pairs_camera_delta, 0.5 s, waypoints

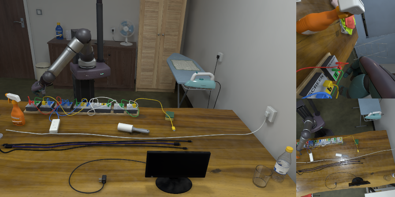R -784 -27 1636, -9 52 85, -100 -2 -10, 12, tips 15 28 124, 15 66 126, 6 43 74, -10 40 66, -22 40 59. Base. Camera 1647, 7 -90 -43

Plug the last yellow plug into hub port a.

position x=+3 y=-12 z=-11 rotation rx=+0.6 ry=+0.0 rz=+0.1 grip=+7 thumb thumb_x=+0 thumb_y=-5 thumb_z=+0 index index_x=+0 index_y=+5 index_z=+0 middle middle_x=+0 middle_y=+0 middle_z=+0 ring ring_x=+0 ring_y=+0 ring_z=-1 little little_x=+1 little_y=-1 little_z=+0 | base forward=+0 left=+0 turn_left=+0.0
